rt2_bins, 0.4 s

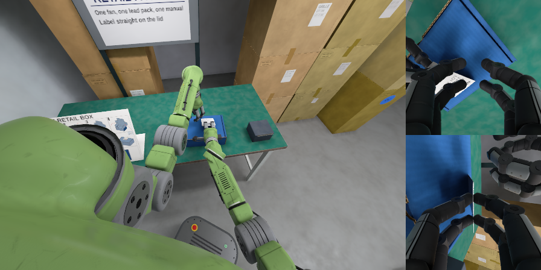R 586 240 137, 80 47 -36, 31 18 93, 0, tips 19 -7 146, 18 7 147, -18 6 147, -18 -7 146. L 596 331 162, -1 0 -100, 25 97 -1, 20, tips 18 18 146, 18 -18 146, -18 -18 146, -18 18 147. Base. Camera 100 34 787, 52 26 -81, 44 -90 0

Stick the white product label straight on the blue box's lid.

0 127 128 119 120 140 128 255 128 128 128 128 128 128 128 128 128 128 128 128 172 100 103 128 128 128 214 128 128 128 128 128 128 128 128 128 128 128 128 128 128 128
